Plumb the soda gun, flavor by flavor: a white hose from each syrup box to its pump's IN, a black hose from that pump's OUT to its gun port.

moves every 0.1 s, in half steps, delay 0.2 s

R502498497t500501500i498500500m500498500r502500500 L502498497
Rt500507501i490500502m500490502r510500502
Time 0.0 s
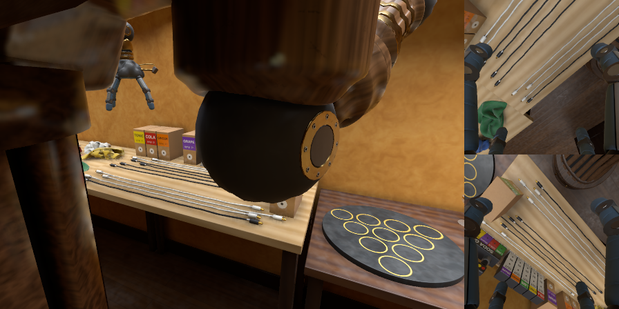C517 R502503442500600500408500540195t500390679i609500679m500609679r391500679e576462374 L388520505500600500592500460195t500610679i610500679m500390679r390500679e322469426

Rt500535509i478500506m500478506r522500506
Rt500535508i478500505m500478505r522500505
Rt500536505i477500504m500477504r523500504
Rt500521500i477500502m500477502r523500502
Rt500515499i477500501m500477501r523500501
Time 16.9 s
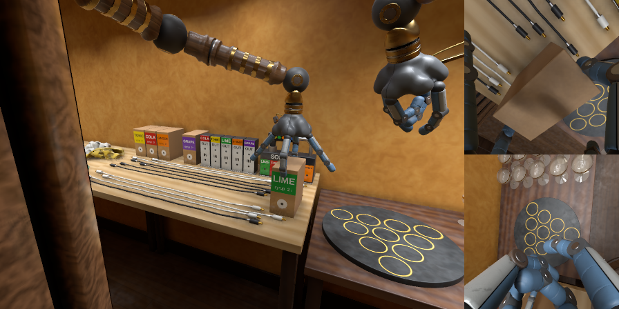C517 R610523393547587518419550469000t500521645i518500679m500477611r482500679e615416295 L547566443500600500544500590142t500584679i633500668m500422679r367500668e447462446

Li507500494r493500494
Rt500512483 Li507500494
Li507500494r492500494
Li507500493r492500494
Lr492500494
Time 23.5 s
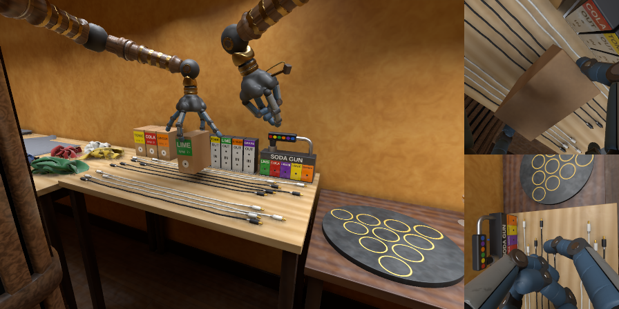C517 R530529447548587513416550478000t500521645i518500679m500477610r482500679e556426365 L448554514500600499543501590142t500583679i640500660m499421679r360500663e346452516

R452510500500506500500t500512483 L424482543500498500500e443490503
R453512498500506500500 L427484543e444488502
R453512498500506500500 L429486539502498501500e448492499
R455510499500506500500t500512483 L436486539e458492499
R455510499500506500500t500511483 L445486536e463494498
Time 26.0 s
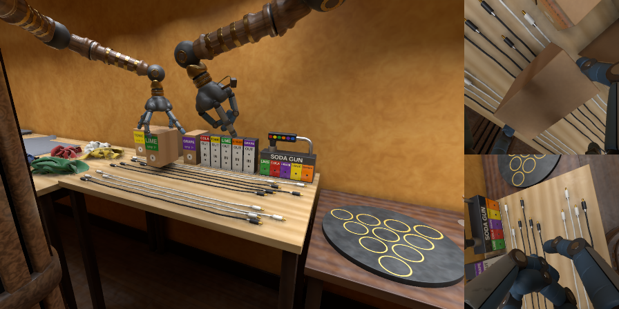C517 R497538449550587505414550491000t500521645i518500679m500477609r482500679e549444398 L406557543499600499541501591142t500583679i640500660m500422679r360500663e312450515

Rt500512483 L498482499e514496504
L504484508e517500504
Rt500511483 L510484518e521504504
L512484525e526504505
L514482526503500499500e526502505
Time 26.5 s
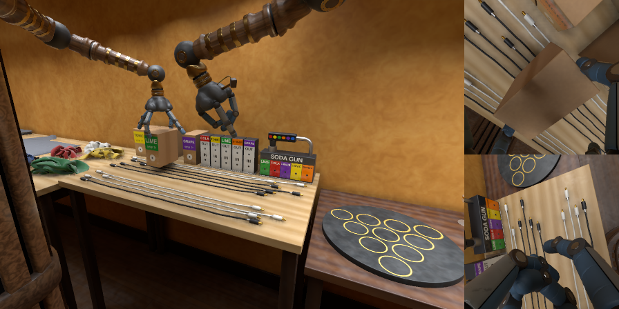C517 R497538449550587505414550491000t500521645i518500679m500477609r482500679e549444398 L406557544499600499541501591142t500583679i640500660m500422679r360500663e313450515

L514482526e532498506
Rt500512484 L513480528e530500505
L515480531e533502505
L516480537e537496505
Rt500512483 L519482544e544496505
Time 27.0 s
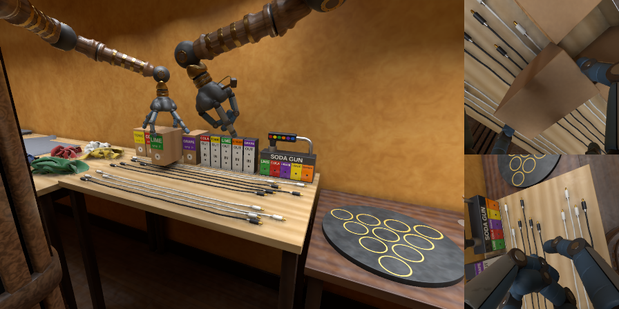C517 R497538449550587505414550491000t500521646i518500679m500476609r482500679e549444398 L410558553499600499541501591142t500583679i640500660m500421679r360500663e320452516

Rt500511483 L523482549e548502503
Rt500511483 L524482551e551506502
L522480550e552506501
L523480549e558506500
Rt500511484 L523480549504500498500e560508499
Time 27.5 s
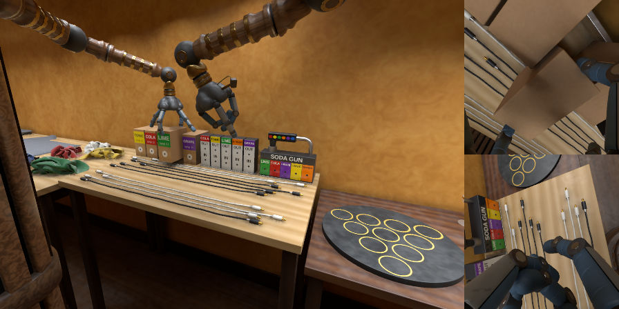C517 R497538449550587505414550491000t500521645i518500679m500477609r482500679e549444398 L416558567499600499541501591142t500583679i640500660m500422679r360500663e332453517

L520488542e557510497
Rt500512483 L514496533e555514496
L508504517e544516495
Rt500511482 L501508506e531516496
L497508498e524516496
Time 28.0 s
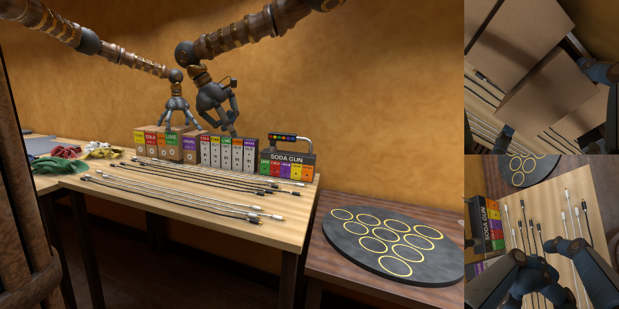C517 R497538449550587505414550491000t500521645i518500679m500477609r482500679e549444398 L422560579500600499541500591142t500584679i640500660m500422679r360500663e344457515

Rt500511483 L496506495e521516497
L497498493
Rt500511485 Lr493500493
L498492496i498499501
Li497499502r493499493
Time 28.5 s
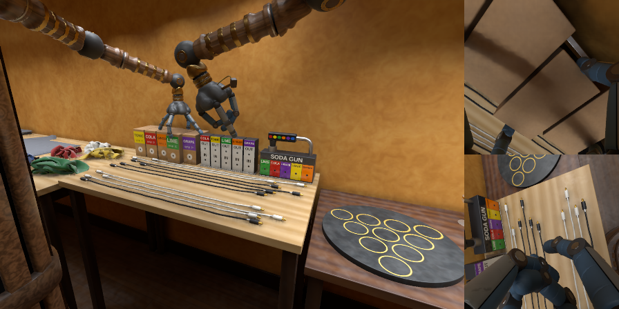C517 R497538449550587505414550491000t500521645i518500679m500476609r482500679e549444398 L422565579499600501541499591142t500583679i641500660m500422679r357500661e346459515

Rt500512483 L498506496t500463496i498499501m499552488r498500498
Rt500511482 L497504493498500496500t500486500i499500500m500521499
Lt500501500i500501500m499500500r501501501
Rt500511483 Lm499498500
L497504493t500501500m499498500r501500501
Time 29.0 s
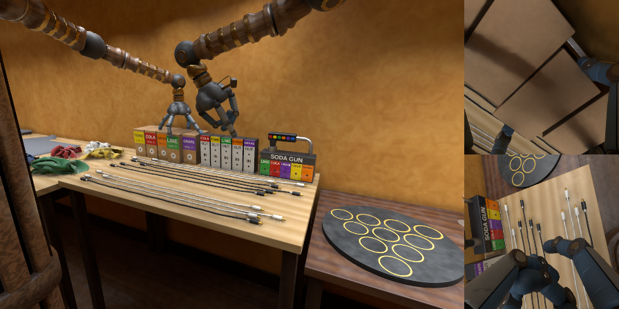C517 R497538449550587505414550491000t500521644i518500679m500477609r482500679e549444398 L422566579498600501541500591144t500585679i640499660m501422679r355500658e348460514

Rt500511485 Lm499497500
Lt500502500i501501500m500494500
Lt500507500i502500499m500489500r499500499
Rt500512483 Lt500509500i500500501m499489500r498500498
Rt500511483 Lt500505500i504500498
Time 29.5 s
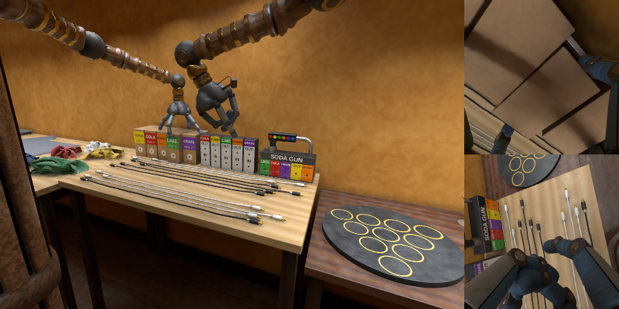C517 R497538449550587505414550491000t500521645i518500679m500477609r482500679e549444398 L423566579499600501541500591156t500590679i643500659m501415679r356500659e347460514

Rt500511482 Lt500501500
Rt500511483 Lt500498500i500500501
Li500500501r498500498
Li501500499
Rt500512484 Lr497500498
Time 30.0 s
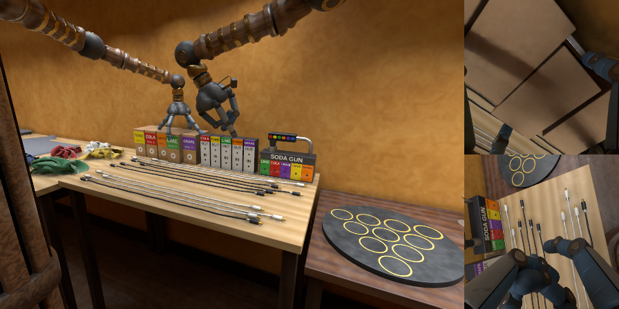C517 R497538449550587505414550491000t500521644i518500679m500476609r482500679e549444398 L422566579499600500541500591167t500594679i647500656m500407679r356500659e347460514

Li501500499
Li502500498
Rt500511483
Li501500499
L495498497i501500499
L495478497r500500501
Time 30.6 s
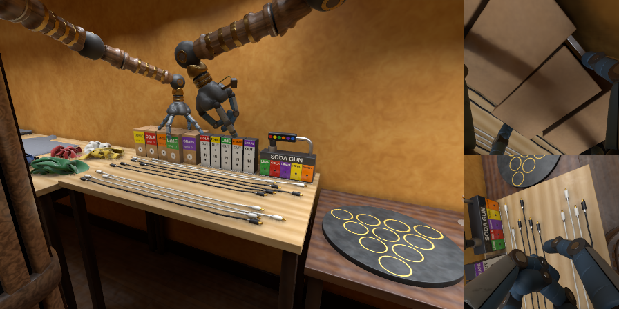C517 R497538449550587505414550491000t500521645i518500679m500477609r482500679e549444398 L422566579499600500541500591167t500594679i648500656m500407679r354500657e347460514

Rt500511484 L496454495i501499499
L490440479i498499501e472464510
L481442459e455460511
L483460467i499500500
Rt500511483 L493484486i502500498
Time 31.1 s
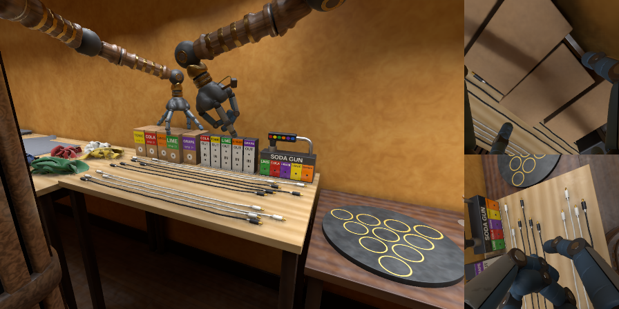C517 R497538449550587505414550491000t500521645i518500679m500477609r482500679e549444398 L421557576500600501541500591167t500594679i645500658m500407679r354500657e338453517

Rt500511483 L498498496i503500497
Li503500497
Lt500491500i507500493m500509500r499500498
Rt500511484 Lt500466502i507500494m500522502r506500505
Lt500466501i492500506m500516503r519500514
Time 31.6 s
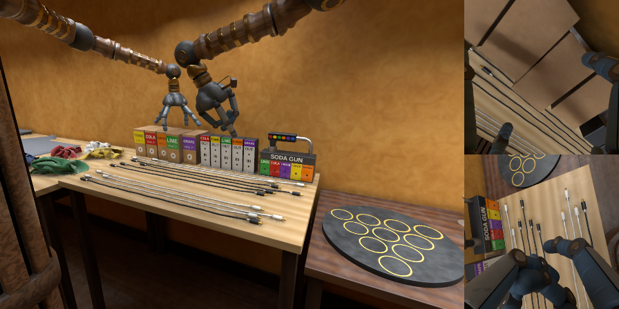C517 R497538449550587505414550491000t500521644i518500679m500476608r482500679e549444398 L419554573500600500541500591167t500594679i640500663m500407679r354500657e336452517

Lt500468499i488500509m500513503r519500514
Lt500474498i481500514m500522499r520500513
R498498499t500511483 Lt500483498i480500512m500522498r521500511
Rt500511483 Lt500491499i479501511m500522497r521500510
Lt500498500i478501510m500521496r522500509
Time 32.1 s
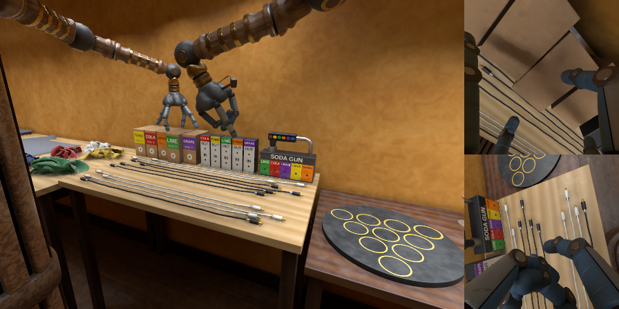C517 R497538449550587505414550491000t500521644i518500679m500477609r482500679e549444398 L419553573500600500541500591093t500547679i626499673m500435682r375500672e336452517

Rt500511484 Li478500508m500520494r522500507
Li477500507m500520493r523500506
Rt500511485 Li477500506m500519492r523500505
Li477500504m500519491r523500503
Rt500512483 Li477500503m500518490r523500502
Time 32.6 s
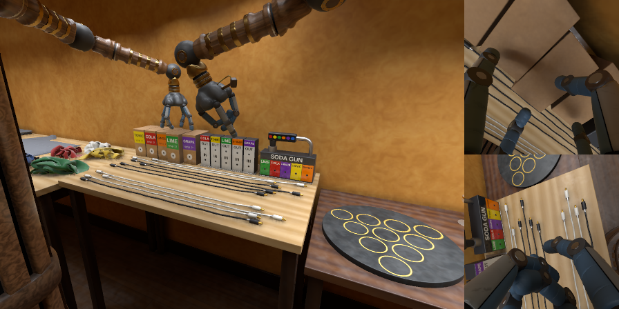C517 R497538449550587505414550491000t500521645i518500679m500476608r482500679e549444398 L419553573500600500541500591057t500542679i593500687m500466674r409500685e336452517

L498498496i477500501m500517489r523500500
Rt500511483 L489500476509500497500i477500500m500516488r523500499
Rt500511483 L479500452519500493500i477500499m500515488r523500498
L470500440524500489500i482500498m500514487r522500496e414484496
L467502433525500488500i487500497m500513486r522500495e415484492
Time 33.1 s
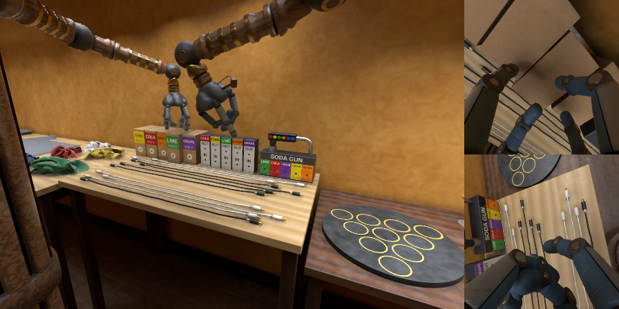C517 R497538449550587505414550491000t500521644i518500679m500477609r482500679e549444398 L418554570501600505541495591030t500543679i559500690m500492658r443500687e327450517

Rt500511484 L466506425526500486500i492500497m500512486r518500495e421490489
L466514428529500485500i493500497m500511485r513500495e426502485
L469526434530500486500i493500497m500510485e434528481
L477542444533500486500i492500497m500509484
Rt500511483 L485554461534500484500i493500496m500508486
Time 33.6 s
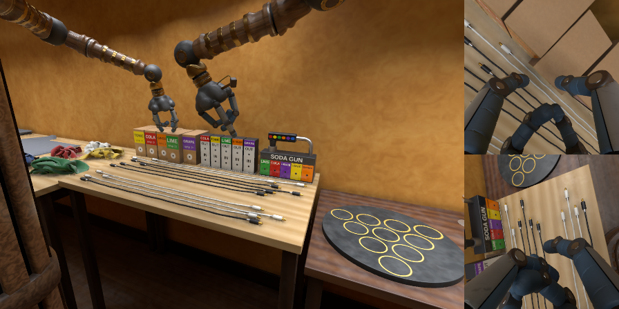C517 R497538449550587505414550491000t500521645i518500679m500477608r482500679e549444398 L410556553513594531538466586012t500542679i540500686m500511638r471500680e305449513

Rt500511483 L491566477534500484500i494500496m500508488
L497576491534500484500i495500496m500507489
Rt500511484 L498586499536500485500i495500497m500506491
L499590504537500484500
Rt500511484 L501570503529502488500i498500499
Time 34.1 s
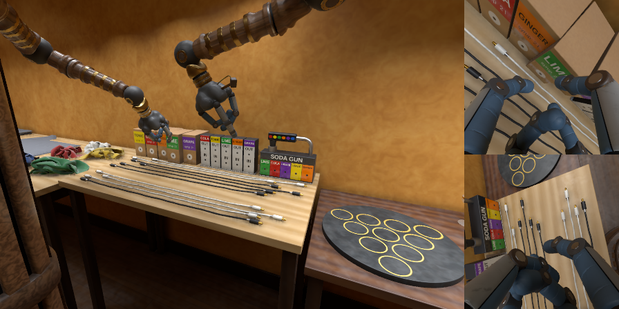C517 R497538449550587505414550491000t500521644i518500679m500476608r482500679e549444398 L408573547526577558531437571000t500542679i530500680m500523618r472500679e296475503

L498534499515502495500
L497508501506500499500
Rt500511483
Rt500511483
Lt500489504i491500500r509500500
